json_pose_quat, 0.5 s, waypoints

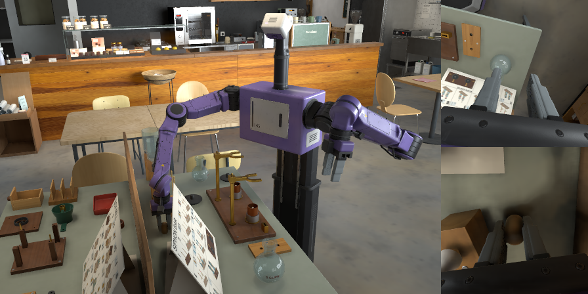R 565 -203 31, 0 0 -100, 86 -52 -1, 27. L 363 419 388, 13 -7 -99, 48 88 0, 40. Base. Camera 1408 933 917, -68 -64 -36, -68 73 -2
{"right": {"position": [0.565, -0.203, 0.031], "rotation": [0.002, -0.870, -0.492, 0.001], "gripper": 0.027}, "left": {"position": [0.363, 0.419, 0.388], "rotation": [0.072, 0.246, 0.966, -0.017], "gripper": 0.040}, "base": [0.000, 0.000, 0.000]}

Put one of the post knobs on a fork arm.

{"right": {"position": [0.565, -0.203, 0.104], "gripper": 0.000}, "left": {"position": [0.363, 0.418, 0.388]}}
